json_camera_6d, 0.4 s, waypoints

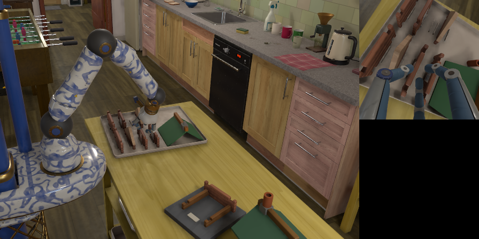R -161 34 1643, -27 51 82, 93 -7 36, 28, tips 0 -22 147, 19 11 146, -19 11 147. Base. Camera 900, 4 -88 -47
{"arm": {"position": [-0.161, 0.034, 1.643], "rotation": [-0.240, -0.859, 0.452, 0.932, -0.073, 0.356], "gripper": 0.028, "thumb": [0.000, -0.022, 0.147], "index": [0.019, 0.011, 0.146], "middle": [-0.019, 0.011, 0.147]}, "base": [0.000, 0.000, 0.000]}

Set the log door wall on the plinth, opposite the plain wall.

{"arm": {"position": [-0.167, 0.065, 1.669], "rotation": [-0.241, -0.859, 0.451, 0.931, -0.074, 0.357], "gripper": 0.028, "thumb": [0.000, -0.022, 0.147], "index": [0.019, 0.011, 0.147], "middle": [-0.019, 0.011, 0.147]}, "base": [0.000, 0.000, 0.000]}
